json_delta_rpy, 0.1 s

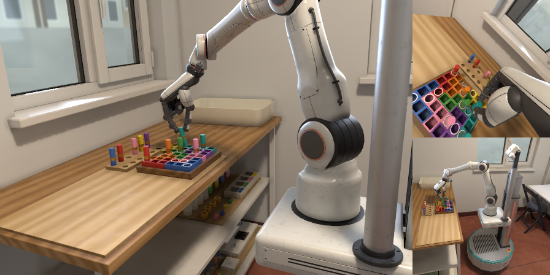R 599 -204 124, -11 -3 -99, 95 29 -11, 5, tips 22 48 176, 22 83 178, 10 64 89, -14 60 80, -31 60 72. Base. Camera -63 840 426, 46 -85 -27, -89 -46 -5

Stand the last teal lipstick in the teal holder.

{"arm": {"position": {"x": 0.3, "y": -0.1, "z": -2.8}, "rotation": {"roll": 0.1, "pitch": 0.3, "yaw": 0.0}, "grip": 0.00}}
